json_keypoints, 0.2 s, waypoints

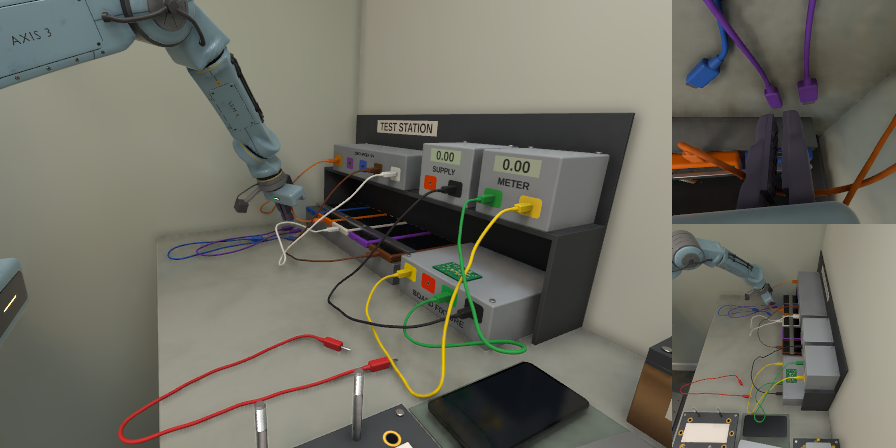R 652 367 47, 38 16 -91, -37 93 0, 5. Base. Camera 380 -433 275, 44 85 -28, 89 -45 2
{"arm": {"points": [605.9, 348.3, 155.9, 656.6, 355.2, 46.6, 647.1, 378.8, 46.7]}, "base": [0.0, 0.0, 0.000]}

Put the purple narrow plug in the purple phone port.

{"arm": {"points": [611.6, 346.9, 155.4, 662.9, 352.7, 46.2, 652.6, 378.4, 46.2]}, "base": [0.1, -0.1, 0.000]}
